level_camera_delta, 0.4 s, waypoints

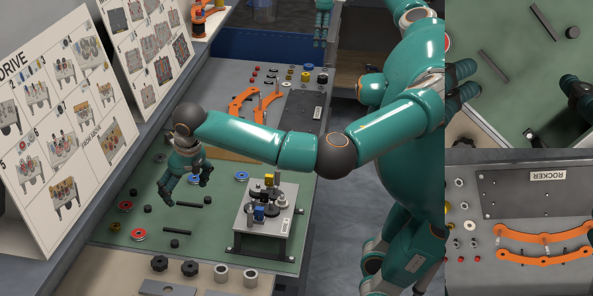R 313 666 1793, 0 100 0, -22 0 -98, 126, tips 0 -75 146, 12 74 147, -12 74 147. L -85 805 1147, -7 96 29, 83 -10 55, 75, tips 0 47 145, 12 -46 147, -12 -46 147. Base. Camera 919, 0 52 86, 100 0 0

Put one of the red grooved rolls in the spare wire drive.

R500500500 L422551490514479508501t500500500i500500500m500500500 B500500500
